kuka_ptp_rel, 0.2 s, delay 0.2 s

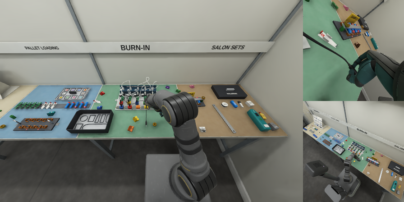R joints -29 31 -6 106 -38 63 118, 437 57 62, -15 -5 -99, 28 -96 0, 1, tips 15 29 90, 15 47 92, 6 38 52. Torso joints 547. Base. Head 0 48. Camera 18 159 698, 67 0 -74, 0 -100 0

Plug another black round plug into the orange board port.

PTP_REL {A1 -0.33, A2 2.36, A3 -0.24, A4 -0.17, A5 -0.42, A6 -1.76, A7 1.53}
GRIP(0.0)
